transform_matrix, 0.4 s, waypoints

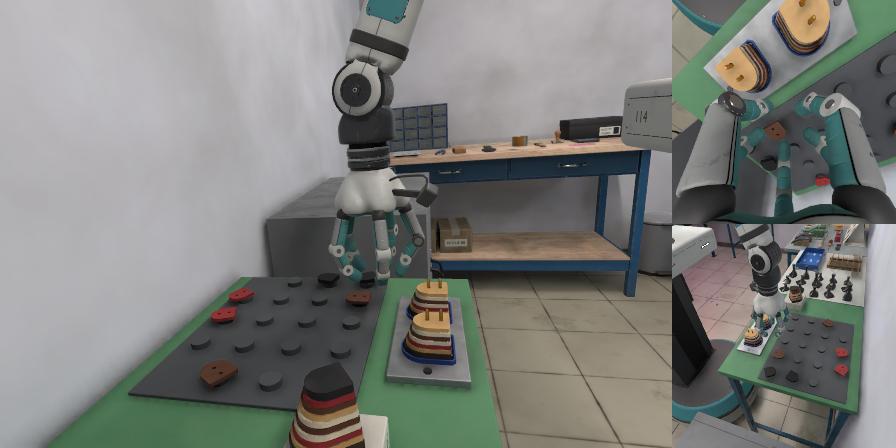R 494 -50 86, 0 0 -100, 100 0 0, 51, tips 0 -34 146, 32 -10 146, 20 27 146, -20 27 146, -32 -10 147. Base. Camera 417 496 303, 23 -94 -26, -97 -21 -9
matrix: 0.005 1.000 -0.005 0.494 1.000 -0.005 0.005 -0.050 0.005 -0.005 -1.000 0.086; gripper: 0.051; thumb: 0.000 -0.034 0.146; index: 0.032 -0.010 0.146; middle: 0.020 0.027 0.146; ring: -0.020 0.027 0.146; little: -0.032 -0.010 0.147
base: 0.000 0.000 0.000

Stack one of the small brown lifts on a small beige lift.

matrix: 0.040 0.999 -0.004 0.536 0.999 -0.040 -0.002 -0.101 -0.002 -0.004 -1.000 0.043; thumb: 0.000 -0.033 0.146; index: 0.031 -0.010 0.146; ring: -0.020 0.028 0.146; little: -0.032 -0.011 0.147
